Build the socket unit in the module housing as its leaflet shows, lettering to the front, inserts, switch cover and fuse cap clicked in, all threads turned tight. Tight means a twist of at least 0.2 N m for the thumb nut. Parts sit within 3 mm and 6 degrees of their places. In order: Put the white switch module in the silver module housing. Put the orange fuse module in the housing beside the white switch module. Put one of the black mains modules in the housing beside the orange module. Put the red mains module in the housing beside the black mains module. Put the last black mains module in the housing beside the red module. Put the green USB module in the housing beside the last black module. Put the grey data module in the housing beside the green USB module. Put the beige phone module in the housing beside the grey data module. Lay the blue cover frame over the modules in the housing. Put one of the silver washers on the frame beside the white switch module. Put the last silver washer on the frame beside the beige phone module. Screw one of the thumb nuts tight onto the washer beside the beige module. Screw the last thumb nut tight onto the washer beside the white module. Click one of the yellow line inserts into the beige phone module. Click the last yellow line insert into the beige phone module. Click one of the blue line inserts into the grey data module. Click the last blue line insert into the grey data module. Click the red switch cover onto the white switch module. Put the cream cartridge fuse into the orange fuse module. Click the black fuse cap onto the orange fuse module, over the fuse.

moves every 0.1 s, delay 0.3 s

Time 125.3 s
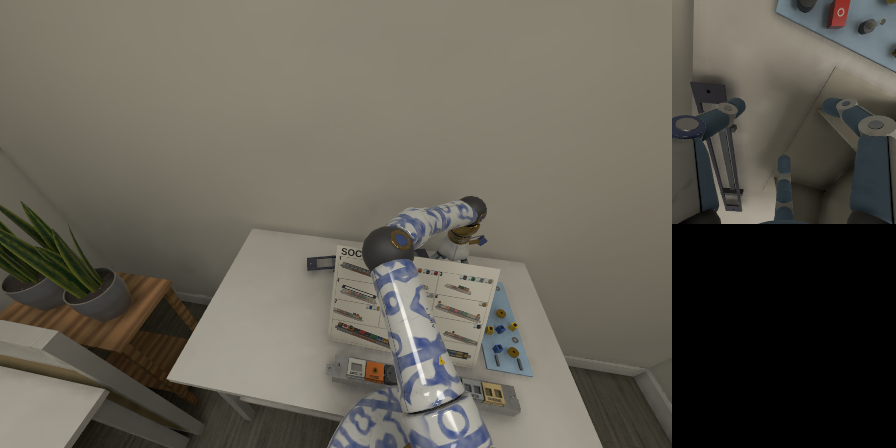C543 R581675387501600502477502403097t500444646i548528646m452528647e522596332

R439508528501487500500e480512495
R440508527501489500500
R445509524501491500500
R453511521501493501500
R468511515501495501500
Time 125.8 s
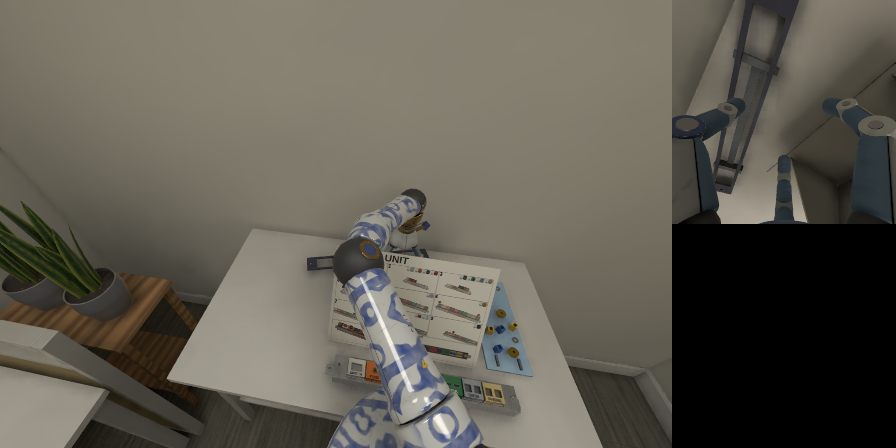C543 R550679401500600503501503400097t500444646i548528646m452528647e511600329

R484510508501497501500
R493507503
hold
hold
hold
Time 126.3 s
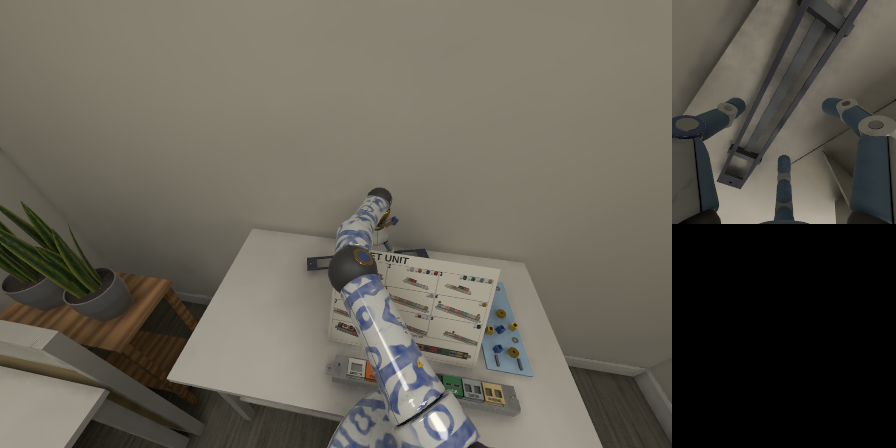C543 R532685409499600504512504401097t500444646i548528646m452528647e509606329

R500500500
hold
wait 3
Re506489501
Re511481501
Re515478502
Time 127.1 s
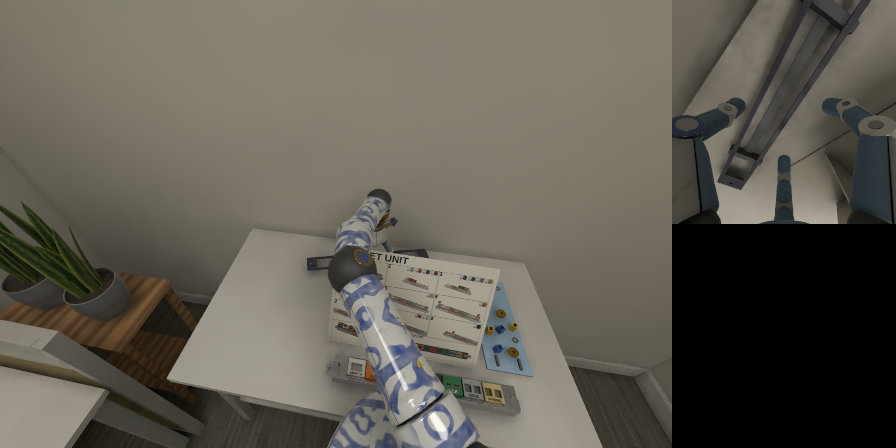C543 R531686409499600504512504401097t500444646i548528646m452528647e509606329

Re515481502
R500499500500499499500e515484502
R500500500e516486502
Re515488501
hold
